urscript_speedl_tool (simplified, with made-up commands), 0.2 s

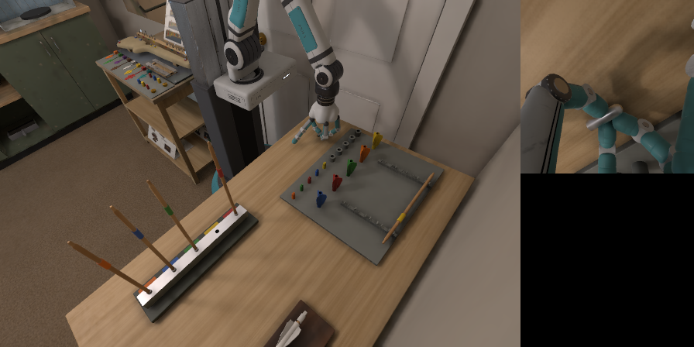R 156 702 764, -3 100 -2, 60 0 -80, 10, tips 0 -13 133, 106 -34 135, 8 11 132, -8 11 132, -107 -35 134. Base. Camera 718, -9 76 64, 99 11 0

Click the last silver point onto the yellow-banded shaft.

speedl(in_tool([0.033, 0.140, -0.107, -0.01, -0.02, -0.10]), a=5)
rq_move(255)
set_thumb([0.000, 0.000, 0.000])
set_index([-0.021, 0.008, 0.017])
set_middle([0.000, 0.000, 0.000])
set_ring([0.000, 0.000, 0.000])
set_little([0.000, 0.000, 0.000])
set_base([0.000, 0.000, 0.00])
